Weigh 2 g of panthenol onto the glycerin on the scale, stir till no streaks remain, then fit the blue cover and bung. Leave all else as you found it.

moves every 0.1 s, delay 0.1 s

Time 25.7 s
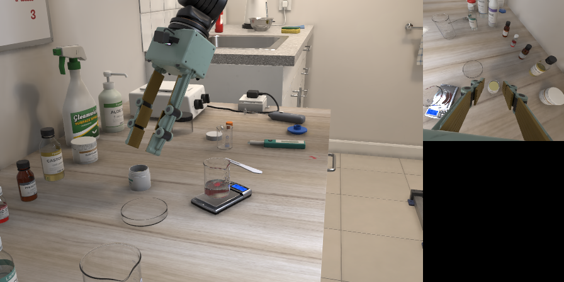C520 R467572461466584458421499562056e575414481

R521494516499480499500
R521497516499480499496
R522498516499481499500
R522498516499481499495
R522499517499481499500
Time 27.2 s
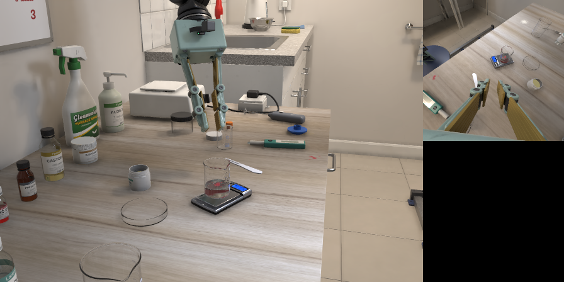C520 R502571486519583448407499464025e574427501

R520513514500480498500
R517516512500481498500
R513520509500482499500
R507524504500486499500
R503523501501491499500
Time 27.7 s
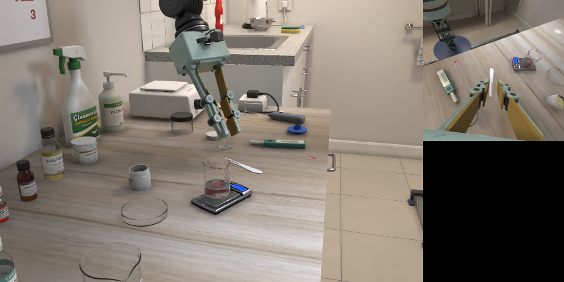C520 R510580491535583456422499437025e570438501

R501514499501495500500
hold
R500500500
hold
hold
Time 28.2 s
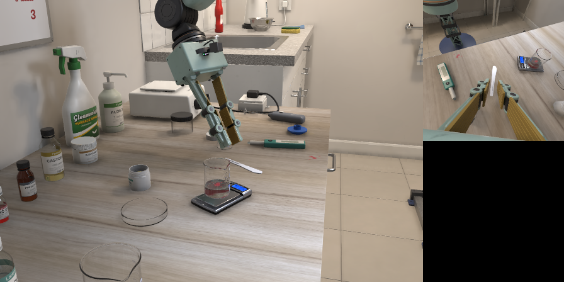C520 R510583491537583458425500434025e568441499

hold
R500509501502500501500
R500518501503500502500
R500522501503499503500
R500518501503499503500
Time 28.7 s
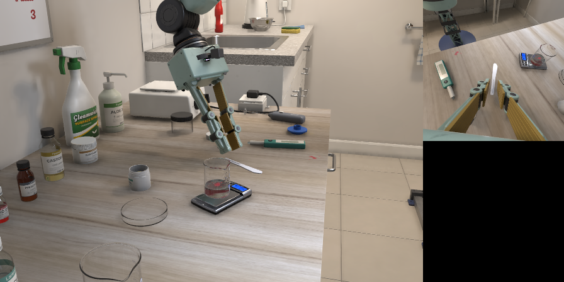C520 R510589491536585461426500433025e568443499

R500512501
R500508500
hold
R500503500501500501490
R500503500500500500490
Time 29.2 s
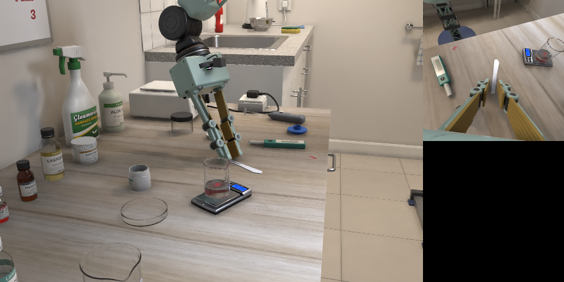C520 R510592492534586462426500433025e567443498

R500502500500500500490
R500502500500500500481
hold
hold
hold
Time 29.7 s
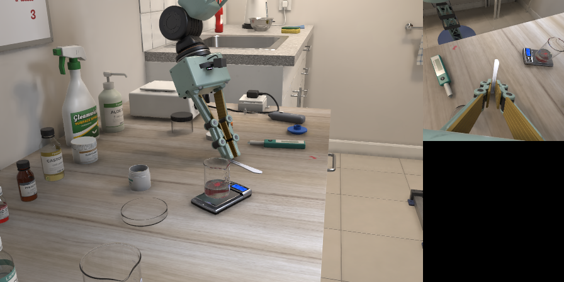C520 R510593492534586462426500433010e567443498

hold
R500487499
R500473499501500501500
R500463498505501504500
R501465495510501507500
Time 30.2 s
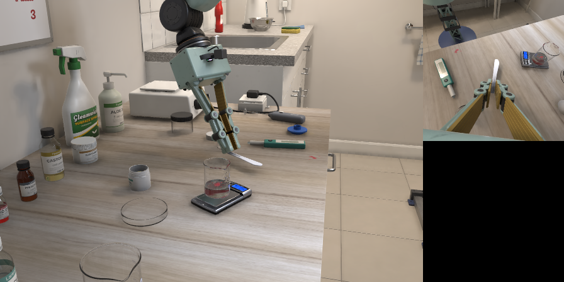C520 R510584491531588464425500434010e570433497

R501465491514501509500
R499464487516502510500
R498464484516502511500
R497467481516502511500
R497469478517501511500
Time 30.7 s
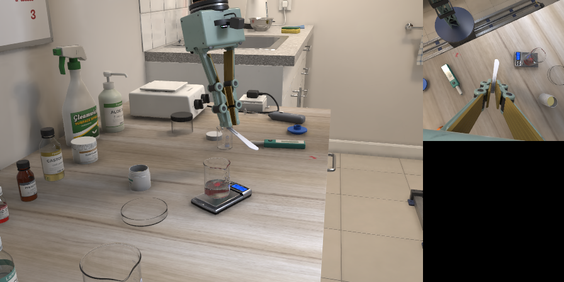C520 R510566484513598488422502437010e582401479

R497472476517501511500
R497473475517502511500
R497475475516502511500
R497477474515502510500
R497480474515502510500
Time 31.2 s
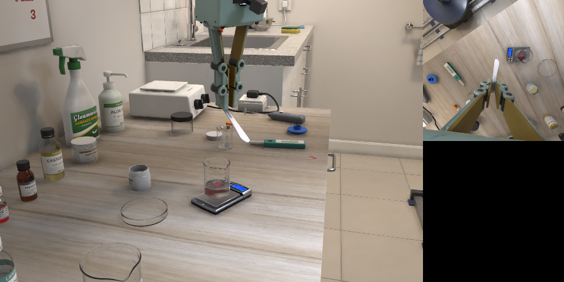C520 R508552472493598516419504441010e594382457

R498483474515502510500
R498484474515502510500
R498485473515502510500
R498486472515502510500
R498487471516502511500
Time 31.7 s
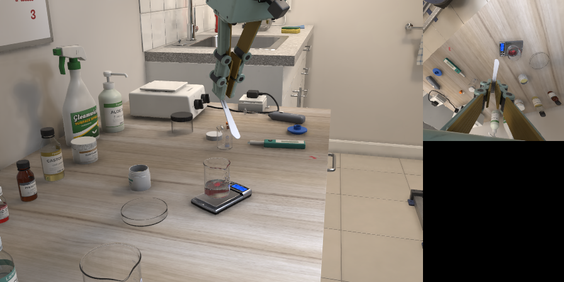C520 R507544458477589541417504445010e600378435

R498489470516503512500
R497492468517503512500
R497494467517503512500
R497501469517502512500
R499508470517502512500
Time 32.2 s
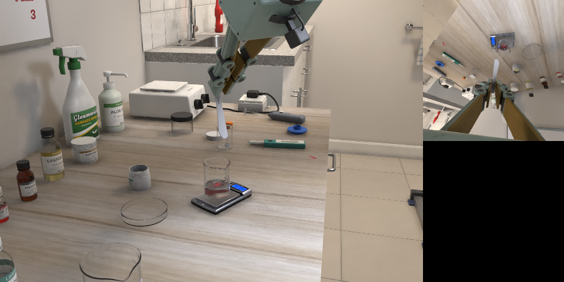C520 R505540441464568564414502449010e599386411

R500516476515502511500
R503519484512502509500
R503515494508501506500
R502508499
hold
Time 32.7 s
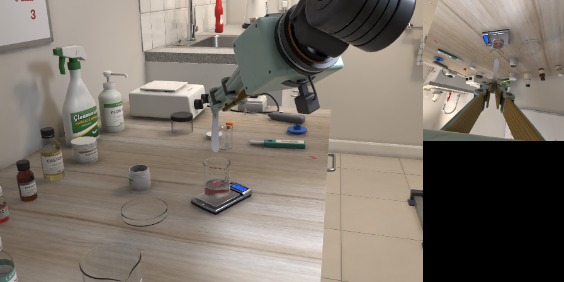C520 R505546434458550576413500452010e593401395

R501500501499500499500
hold
R500508501
R500520502
R500531503
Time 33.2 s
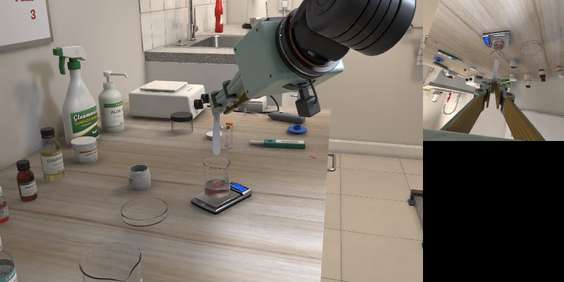C520 R506550434459551575412500452010e592403395

R501534502
R500533500
R500531500
R499521500
R496510500
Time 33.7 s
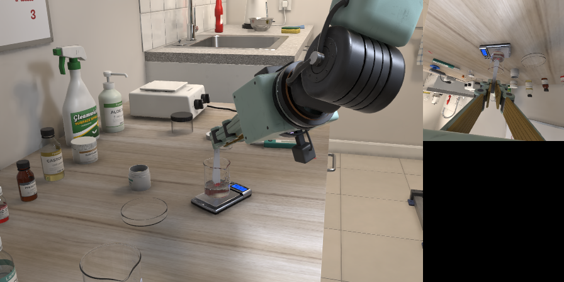C520 R505566435458550576412500452010e585416392

R497501497
R499500492
R504500491
R509500494
R510500501
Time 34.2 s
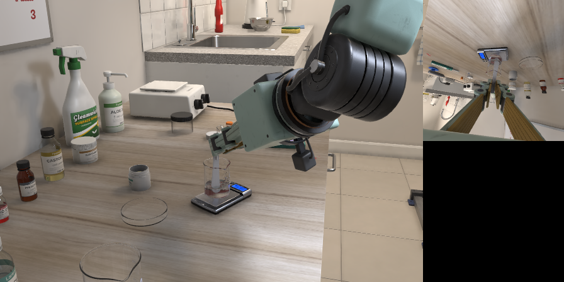C520 R506567432458551575413500451010e586416390

R508500507
R502500512
R496500514
R492500510
R490500504
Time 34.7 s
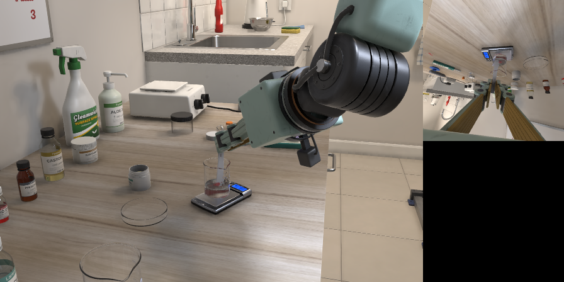C520 R507567437458551575412500452010e585415393

R492499497
R496500493
R501500492
R503500494
R504500496
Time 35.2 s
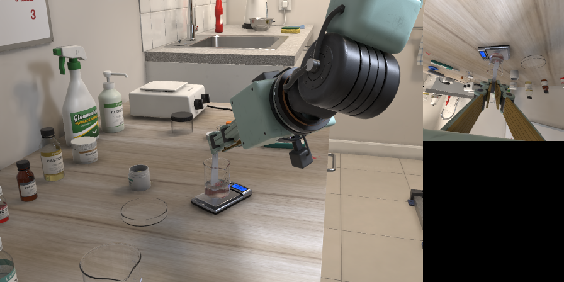C520 R505566434458551575412500452010e585416392

R504500497
R505500500
R505500502
R503500506
R499500509
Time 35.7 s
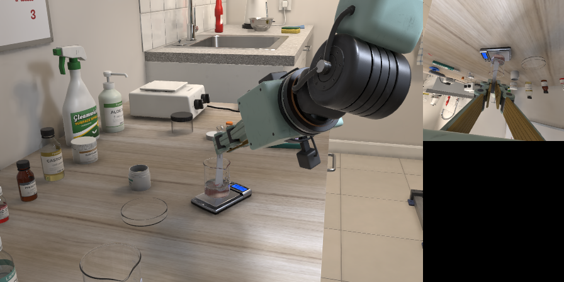C520 R507566435458551575413500451010e586415392

R494500509
R490500506
R490500500
R493500493
R498500488
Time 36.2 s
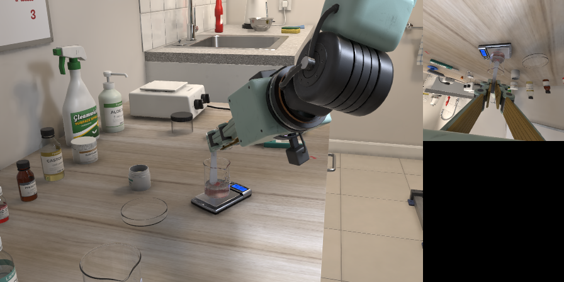C520 R504566436459551575412500452010e584416393

R504500486
R508501489
R512500494
R510500502
R508500508
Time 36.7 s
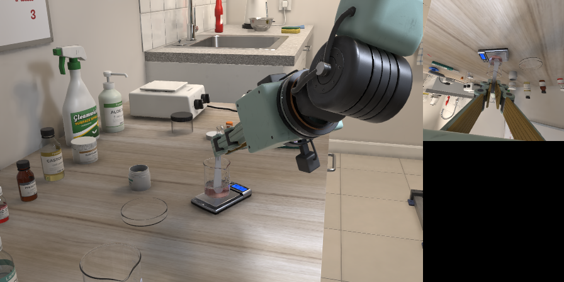C520 R507566432458550575413500451010e586416390

R502500512
R496500514
R491500511
R488500506
R490499498
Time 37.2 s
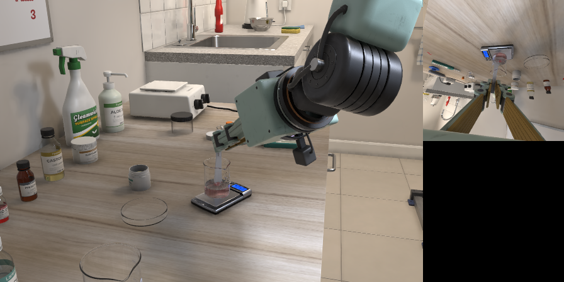C520 R505566437459551575412500452010e585416394

R493500492
R499500488
R504500488
R507500492
R509500497
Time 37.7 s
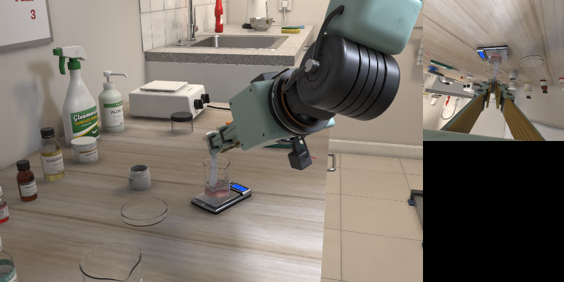C520 R505566433458551575413500451010e586417391

R506500503
R503500506
R499501507
R498500505
R497500504
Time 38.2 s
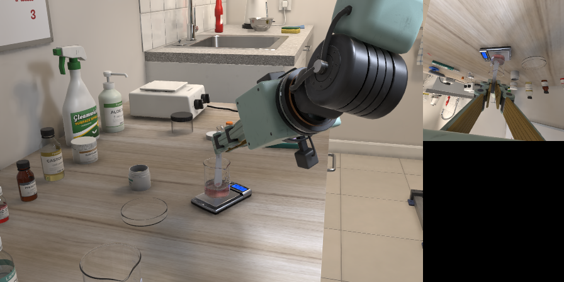C520 R506567435458551575412500452010e585416392

R496500503
R494500501
R494500498
R497500493
R502500489
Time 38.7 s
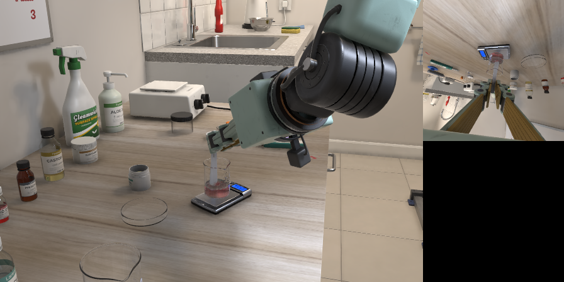C520 R504567435459551575412500452010e585417392

R507500489
R510500494
R510500502
R508500508
R502500512
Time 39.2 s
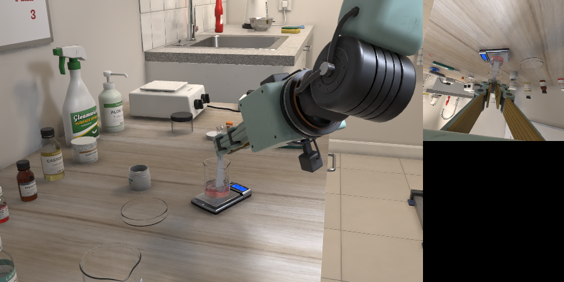C520 R508567433458551575413500451010e586416390

R496500514
R491500511
R488500506
R489500498
R493500493
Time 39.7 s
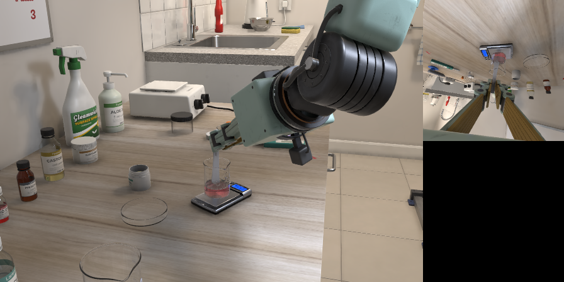C520 R504567437459551575412500452010e584416394

R499500490
R505500490
R507500495
R506500501
R503500504
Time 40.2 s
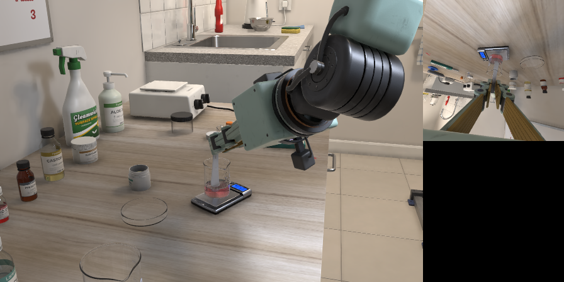C520 R505567434458551575413500451010e585416391

hold
hold
hold
hold
hold
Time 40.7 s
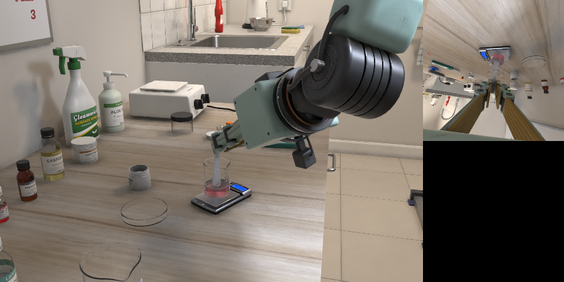C520 R506566435458551575412500452010e585416392

hold
hold
R502500500
R504500500
R503500503
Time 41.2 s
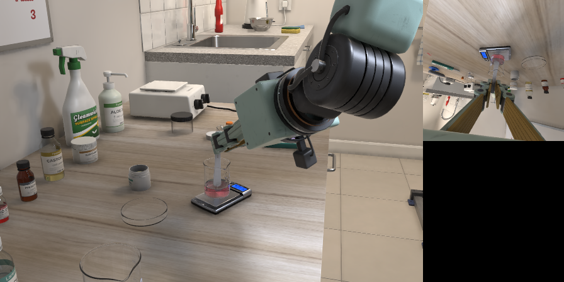C520 R507566435458551575413500451010e586416392

R499500506
R495500504
R494500499
R496500496
R499500496
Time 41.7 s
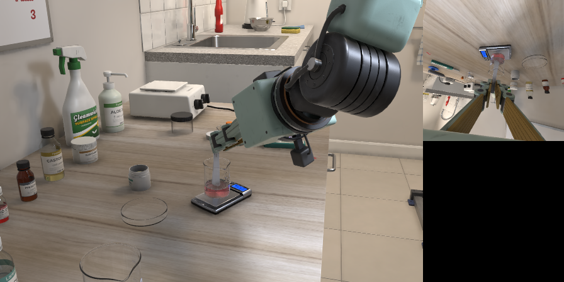C520 R505567435459551575412500452010e585416393

R501500495
R502500495
R504500495
R506500496
R507500500
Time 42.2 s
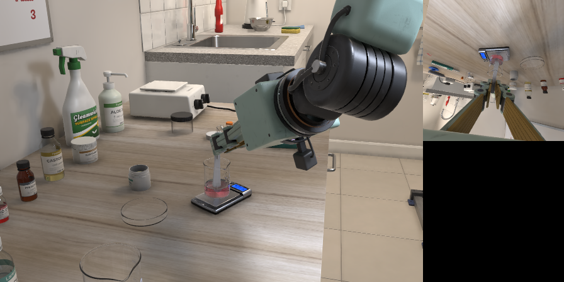C520 R507566433458551575413500451010e586416391

R506500506
R501500511
R495500512
R490500509
R488500503
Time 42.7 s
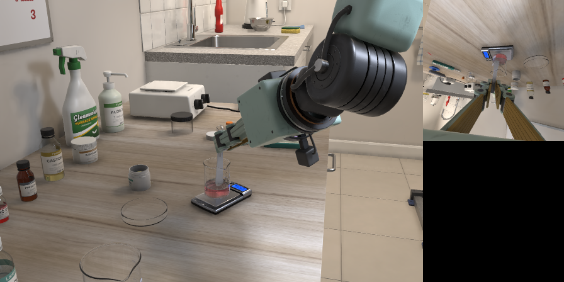C520 R506567437459551575412500452010e585416394

R490500496
R495500491
R501500487
R506500487
R510500491
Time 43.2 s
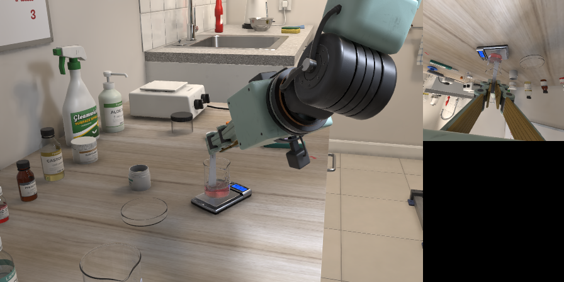C520 R504567433458551575412500452010e585417391

R511500496
R509500504
R506500510
R500500513
R494500513
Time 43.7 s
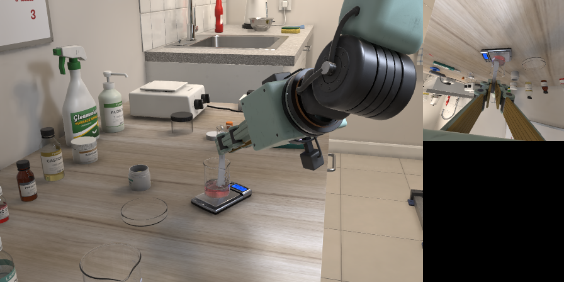C520 R508566435458551575413500451010e586415392

R490500509
R489500503
R491500496
R496500491
R502500490
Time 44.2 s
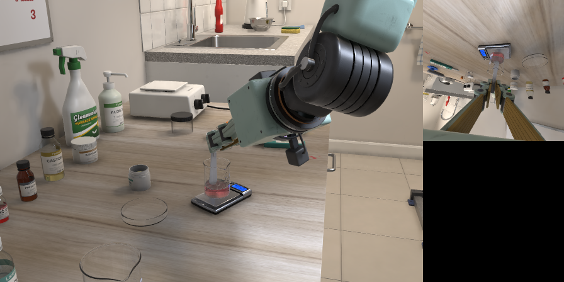C520 R504567436459551575412500452010e585417393

R506500491
R506500496
R505500500
R504500503
R502500504
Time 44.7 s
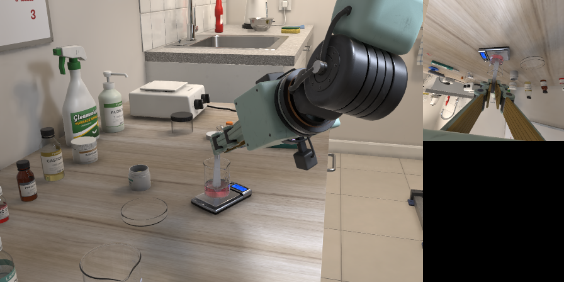C520 R506567434458551575413500451010e586416391

R500500504
R498500503
R498500500
R499500498
hold
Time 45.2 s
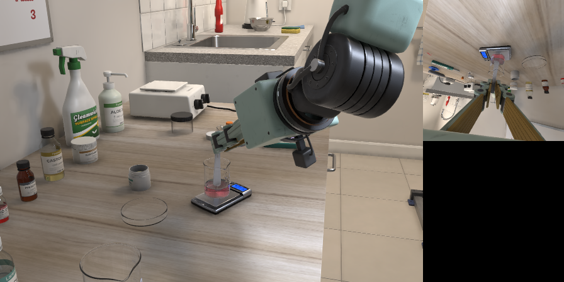C520 R506567435458551575412500452010e585416392

R500500499
hold
hold
R500485500
R500469500
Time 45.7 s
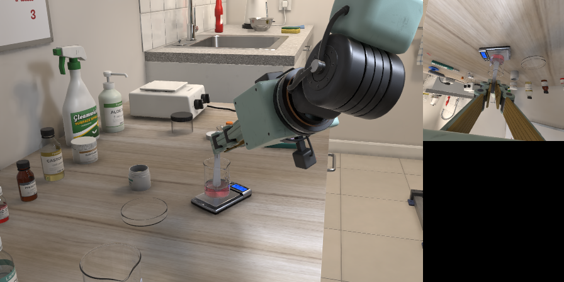C520 R506565435458550575413500451010e586415392

R500454501498500499500
R498453504497500497500
R497461513492500493500
R496474521487499490500
R498487530484499488500
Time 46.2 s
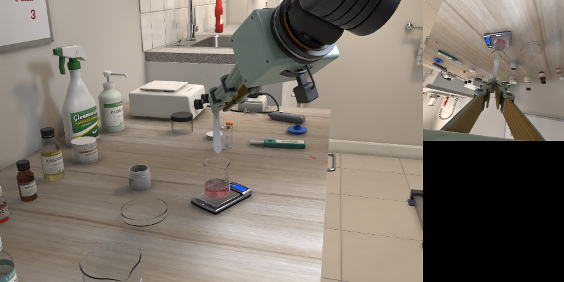C520 R505544439462561569413502450010e596392404

R500495532483498487500
R501502534483498487500
R502506534483498488500
R502509532483498488500
R502510530484498489500
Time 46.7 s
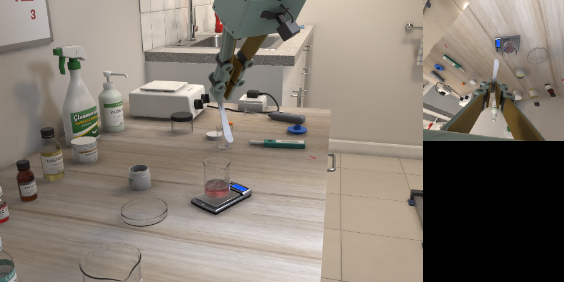C520 R506545456475585546416505446010e598380431

R501512528485498489500
R501514527485498489500
R501516526485498489500
R502517526485498490500
R503520526485498489500
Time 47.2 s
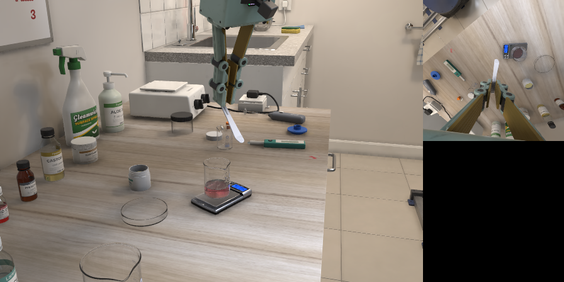C520 R507553470491597521419505442010e594382453

R503521527484498489500
R503525527483498488500
R504526526483497488500
R504529524483497488500
R504531522483498488500
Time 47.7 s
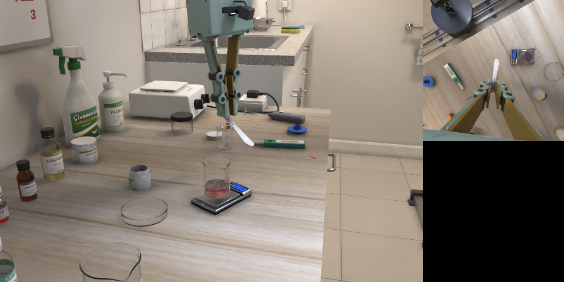C520 R509565483512599493422504437010e583399476

R503533519483498488500
R503536517484498488500
R502537513485498489500
R502536509486498490500
R501531504490499493500
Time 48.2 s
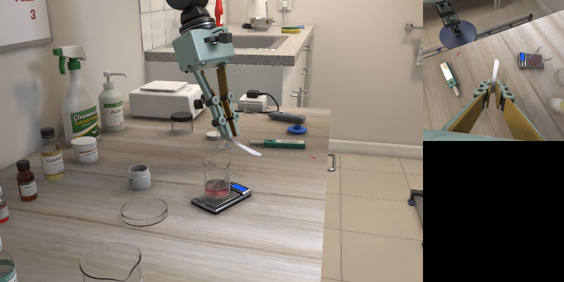C520 R510582491531589466426501433010e571431495

R501526501495500496500
R501521500
R501519500
R500512500
hold
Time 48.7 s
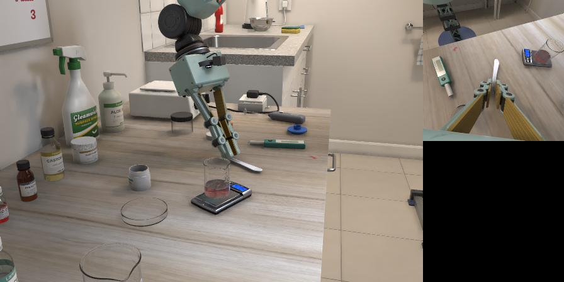C520 R510593492535586462426500433010e567443498

R500500500
hold
hold
hold
R500500500500500500510
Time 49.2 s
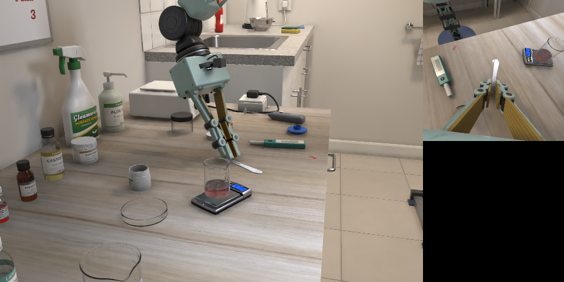C520 R510593492534586462426500433010e567443498

hold
hold
hold
hold
hold
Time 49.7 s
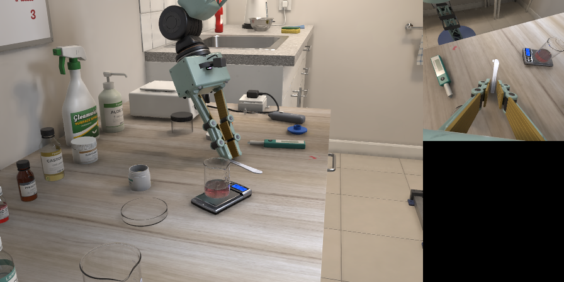C520 R510592492534586462426500433020e567443498

hold
hold
R500487500500501500500
R501475500500503500503
R504469504500508500500
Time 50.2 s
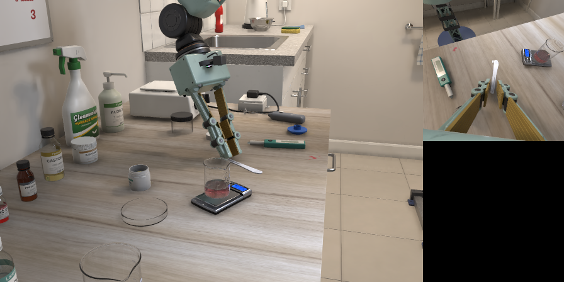C520 R510587492533586462424500435021e569439498

R508474508499514500505
R513479514499518500500
R517483517499520500500
R518488519499520500500
R519490520499519500504
